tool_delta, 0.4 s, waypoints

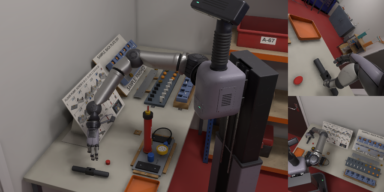R -211 1020 1146, 0 100 0, -4 0 -100, 53, tips 13 7 105, 20 72 105, 5 73 106, -8 34 55. Base. Camera 1126, 0 53 85, 100 0 0

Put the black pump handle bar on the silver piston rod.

R467519551500500525501t500500500i500500500m500500500r500500500 B501500500
